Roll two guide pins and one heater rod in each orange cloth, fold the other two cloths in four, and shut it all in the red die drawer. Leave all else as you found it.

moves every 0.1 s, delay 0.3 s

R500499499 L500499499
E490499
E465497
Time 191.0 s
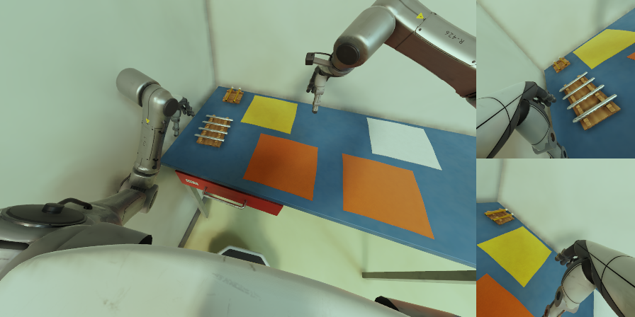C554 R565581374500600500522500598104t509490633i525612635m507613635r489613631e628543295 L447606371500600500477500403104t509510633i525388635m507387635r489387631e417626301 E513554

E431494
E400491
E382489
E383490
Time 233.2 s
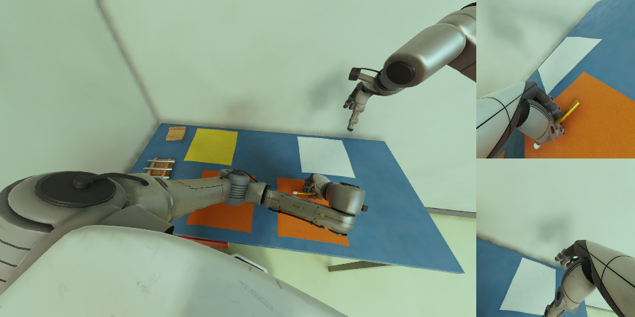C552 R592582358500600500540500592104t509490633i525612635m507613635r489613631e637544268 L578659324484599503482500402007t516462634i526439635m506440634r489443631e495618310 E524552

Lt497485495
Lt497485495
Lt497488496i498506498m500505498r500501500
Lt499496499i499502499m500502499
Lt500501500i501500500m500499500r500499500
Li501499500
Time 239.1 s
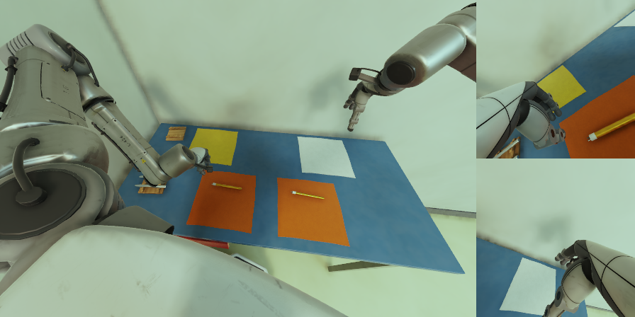C552 R592582358500600500540500592104t509490633i525612635m507613635r489613631e638544268 L461642344500600500490500400024t515470634i525430635m507430635r489429631e398535341 E524552

L448501487500498500500e461488444
L450501487e472484450
R499499498 L501499499500500500500 B500500500
hold
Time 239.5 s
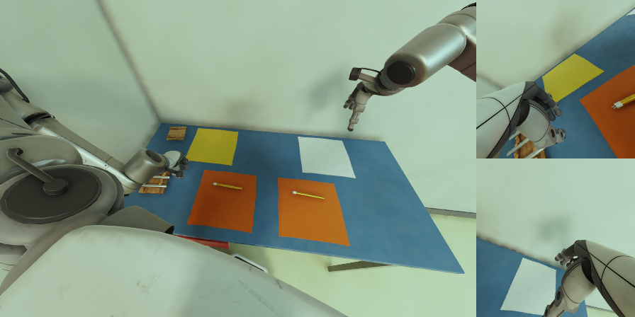C552 R592581358500600500540500592104t509490633i525612635m507613635r489613631e639544268 L438643340500600500492500400024t515470634i525430635m507430635r489429631e374533317 E524552

hold
R501499499
hold
hold
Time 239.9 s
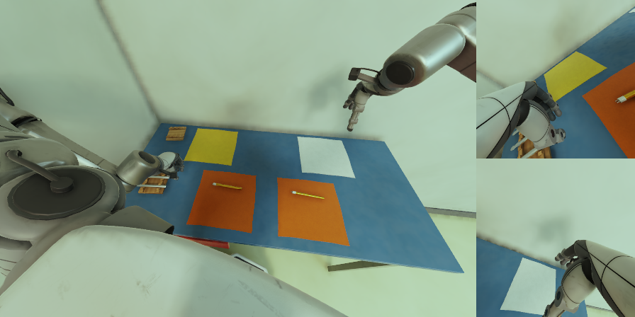C552 R592581358500600500540500592104t509490633i525612635m507613635r489613631e638544269 L437643339500600500492500400024t515470634i525430635m507430635r489429631e371532312 E524552

B499494502
B498480507
B497466512
B496458514
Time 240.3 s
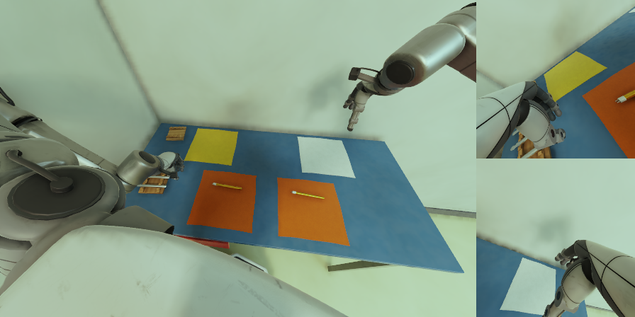C552 R592581358500600500540500592104t509490633i525612635m507613635r489613631e638544268 L437643339500600500492500400024t515470634i525430635m507430635r489429631e371532312 E524552

B496458513
B497467511
B498483506
B495495508
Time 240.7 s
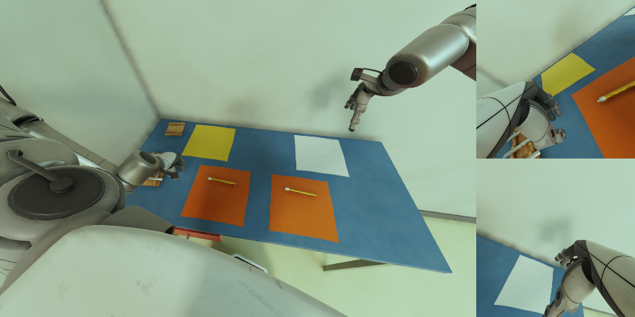C552 R593581358500600500540500591104t509490633i525612635m507613635r489613631e637544268 L438643339500600500492500400024t515470634i525430635m507430635r489429631e370533315 E524552

B486497522
B476492539
B468486551
B464484556
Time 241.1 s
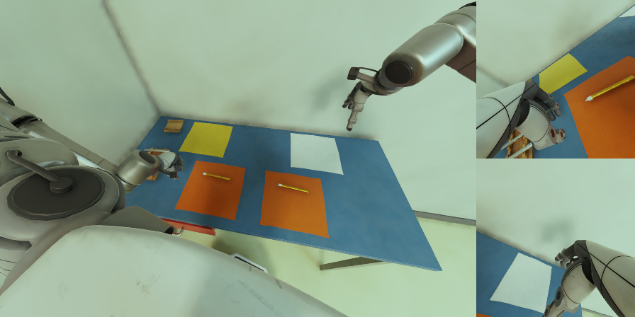C552 R591582358499600500540501592104t509490633i525612635m506613635r489613631e637544268 L436643339500600499492499400024t515469634i525430635m507430635r489429631e370532314 E524552

B465485553
B472488543
B483493528
hold
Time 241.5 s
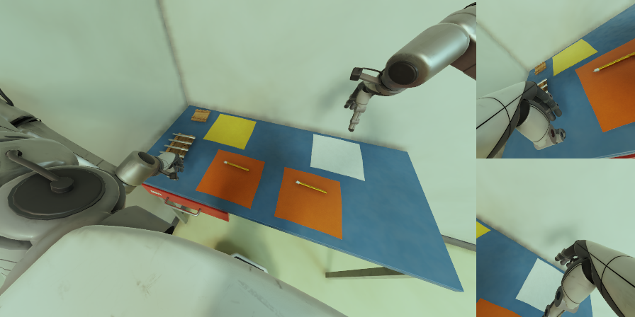C552 R592581357500600500540500592104t509490633i525612635m506613635r489613631e641544268 L437642339500600500492500400024t515469634i525430635m507430635r489429631e374532318 E524552

hold
hold
hold
hold
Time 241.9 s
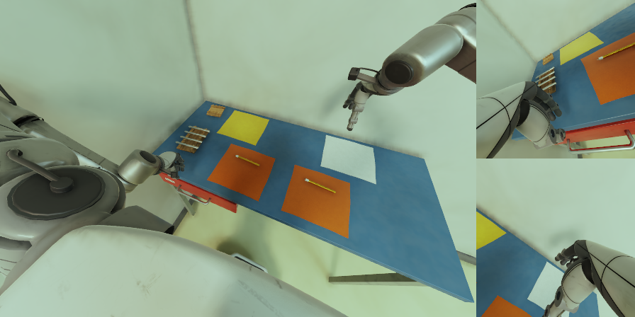C552 R592581359500600500540500591104t509490633i525612635m506613635r489613631e639544270 L437643340500600500492500400024t515469634i525430635m507430635r489429631e372533314 E524552

hold
hold
hold
hold
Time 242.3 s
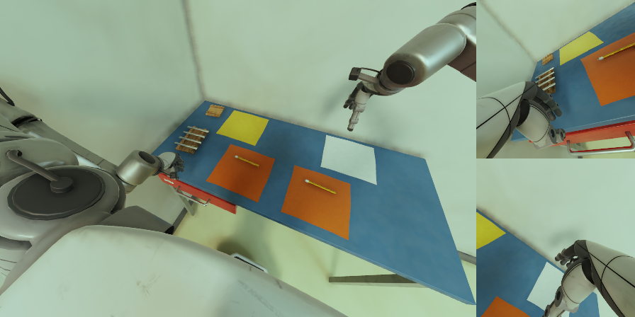C552 R592581358500600500540500592104t509490633i525612635m506613635r489613631e638544269 L437643339500600500492500400024t515469634i525430635m507430635r489429631e371532313 E524552

hold
E496499
E477497
E451495
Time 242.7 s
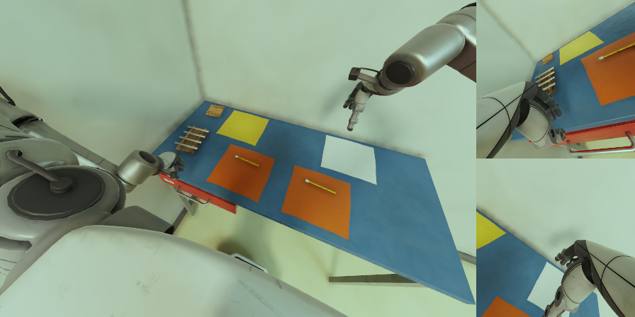C552 R592582358500600500540500592104t509490633i525612635m506613635r489613631e638544268 L437643339500600499492500400024t515469634i525430635m507430635r489429631e371532312 E524552

E432493
E433493
E455495
hold
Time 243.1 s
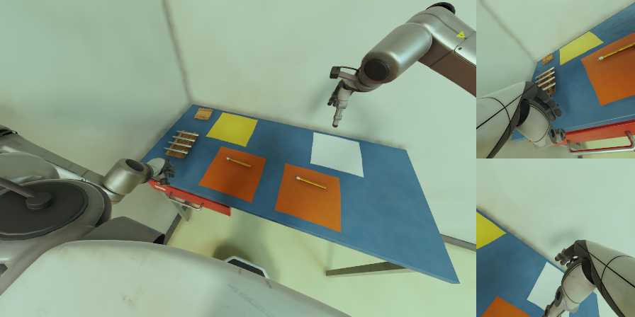C552 R576582368500600500529500596104t509490633i525612635m506613635r489613631e633544284 L425643331500600500504500400024t515469634i525430635m507430635r489429631e362533297 E517551

hold
hold
hold
hold
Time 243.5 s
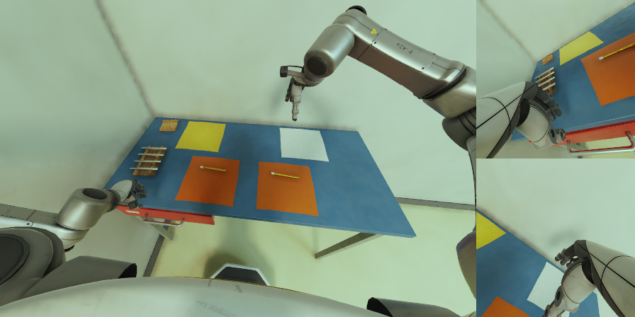C550 R549582379500600500511500599104t509490633i525612635m506613635r489613631e620545308 L407644314500600500523500403024t515469634i525430635m507430635r489429631e352533268 E506550

hold
L492499521500503500500e500498499
L484500542500506500500e500499499
L481500550500507500500
L482499548501507500500
L483499544501507501500
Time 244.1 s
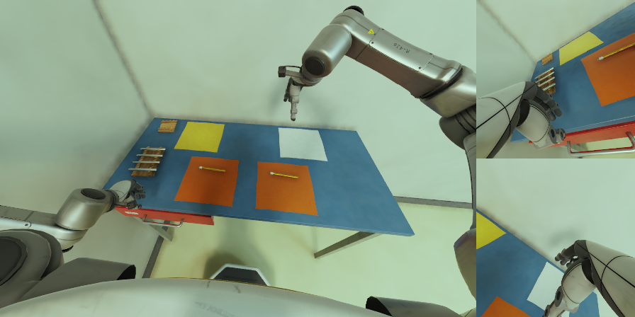C550 R548582379500600500510500599104t509490633i525612635m506613635r489613631e620545309 L404644320500600500521499402024t515470634i525430635m507430635r489429631e352533267 E506550

L484499540501507501500
L485500537501506500500
L486500533501506500500
L488501529501506501500
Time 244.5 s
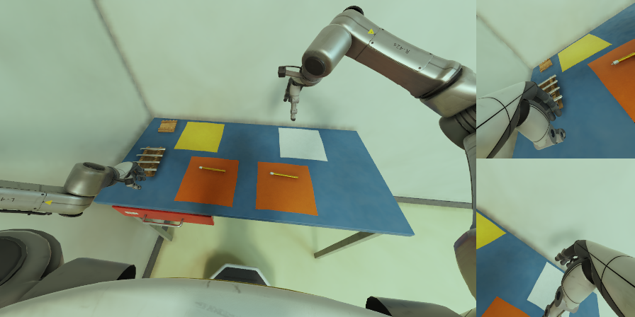C550 R548582379500600500510500599104t509490633i525612635m506613635r489613631e620545308 L397645337500600499511499401024t515470634i525430635m507430635r489429631e353533270 E506550

L489503526501505501500
L489506523501503500500
L490509520500502500500
L492511517500502500500
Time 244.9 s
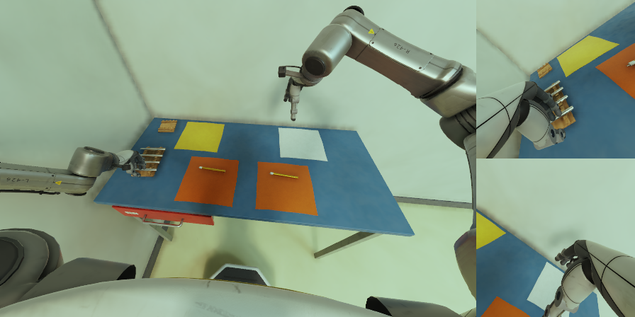C550 R548582379500600500510500599104t509490633i525612635m506613635r489613631e620545308 L391645352500600500502500400024t515470634i525430635m507430635r489429631e354534275 E506550

L494511514
L496507508501501501500
hold
hold
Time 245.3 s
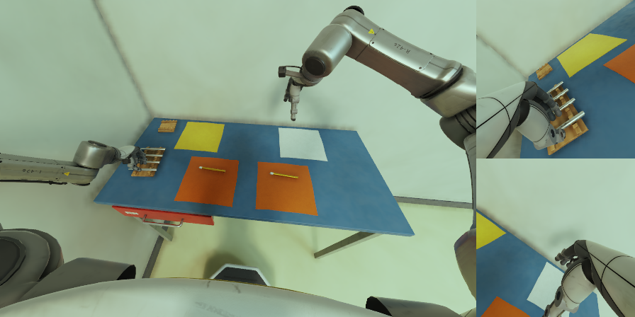C550 R548582379500600500510500599104t509490633i525612635m506613635r489613631e620545308 L386650362500600499498499400024t515470634i525430635m507430635r489429631e356538280 E506550

hold
hold
L501499499
L502499499
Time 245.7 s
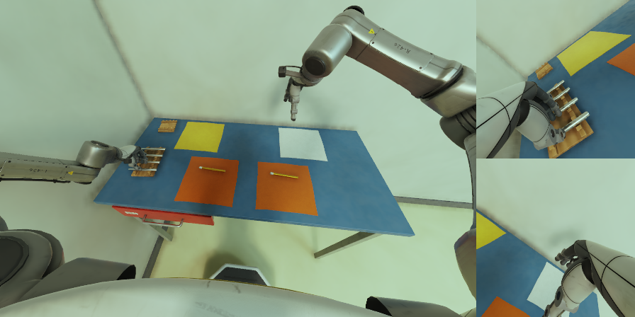C550 R548582379500600500510500599104t509490633i525612635m506613635r489613631e620544308 L385652364500600500497500400024t515470634i525430635m507430635r489429631e356540282 E506550

hold
hold
hold
L501502497e502501505
L500506496499500499500
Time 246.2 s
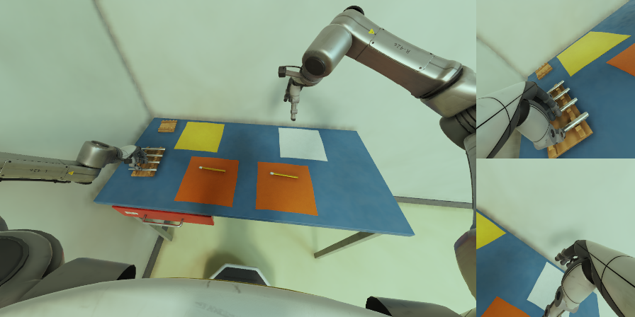C550 R548582379500600500510500599104t509490633i525612635m506613635r489613631e620544308 L385652364500600500497500400024t515470634i525430635m507430635r489429631e356540282 E506550

L500508497
L500508497499500500500
L500507498
L501506499
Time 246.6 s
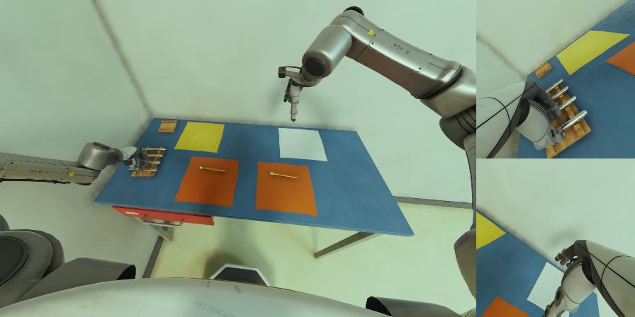C550 R548582379500600500510500599104t509490633i525612635m506613635r489613631e620545308 L385654363500600499497499400024t515470634i525430635m507430635r489429631e356541283 E506550

L501505499
L501505498
L501503499
hold
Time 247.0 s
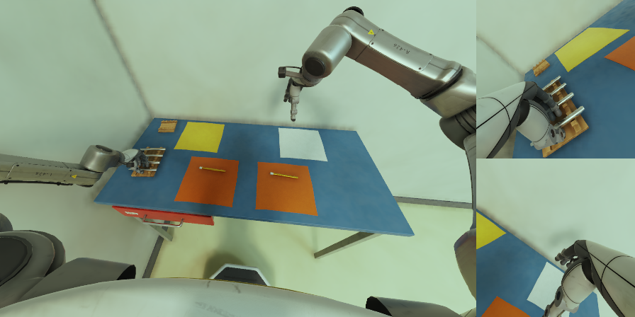C550 R548582379500600500510500599104t509490633i525612635m506613635r489613631e620545308 L385657363500600498497498400024t515470634i525430635m507430635r489429631e357543284 E506550

hold
hold
Lt501497500i500503500m500504500r500502500
Lt501495500i500504500m500505500r500504500
